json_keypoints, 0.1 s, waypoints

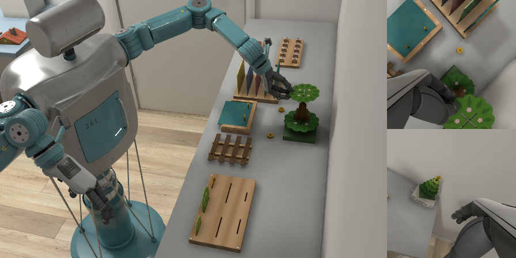R 496 -334 391, 0 0 -100, 100 0 0, 96, tips 15 -12 123, 21 106 124, 4 106 125. L 578 519 195, 86 35 -36, 36 6 93, 0, tips 18 -52 119, 21 -63 127, 4 -63 126. Base. Camera 1097 -653 1133, -49 57 -66, 80 59 -8
{"right": {"points": [496.2, -334.6, 511.1, 438.1, -334.4, 391.1, 554.1, -334.4, 391.1], "thumb": [15.0, -12.0, 123.1], "index": [21.2, 105.6, 124.2], "middle": [4.1, 106.3, 125.3]}, "left": {"points": [474.4, 477.0, 238.1, 581.7, 519.9, 204.4, 574.5, 518.7, 185.8], "thumb": [17.8, -52.1, 119.5], "index": [21.3, -62.6, 127.5], "middle": [4.1, -63.1, 125.8]}, "base": [0.0, 0.0, 0.000]}

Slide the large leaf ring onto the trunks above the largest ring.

{"right": {"points": [496.0, -334.3, 511.0, 438.0, -334.3, 391.0, 554.0, -334.2, 390.9]}, "left": {"points": [474.5, 477.3, 236.6, 581.8, 519.9, 202.6, 574.6, 518.6, 184.0], "thumb": [19.8, -60.0, 115.5], "index": [20.8, -55.7, 125.7], "middle": [2.7, -62.0, 124.2]}, "base": [-0.1, 0.1, 0.000]}
